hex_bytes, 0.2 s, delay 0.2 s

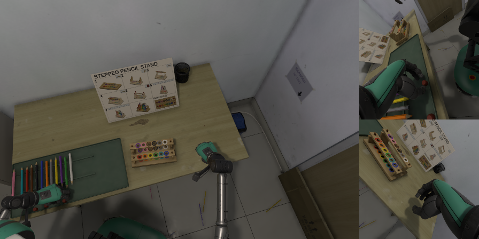R 115 1037 315, 10 99 7, -50 -1 87, 24, tips 15 27 124, 21 66 125, 4 66 126, -13 67 122, -28 69 110. L -546 1151 140, 0 100 0, -89 0 -46, 23, tips 15 -28 125, 24 -66 125, 6 -66 125, -10 -40 66, -21 -39 60. Base. Camera 1937, 1 90 44, 100 -1 0

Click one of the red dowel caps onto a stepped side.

800800800800800800BFD8008008008008008008008008008008008008008008007FF80085F800800800CD380182C8138008008008007E781380080080080B80080D800800800
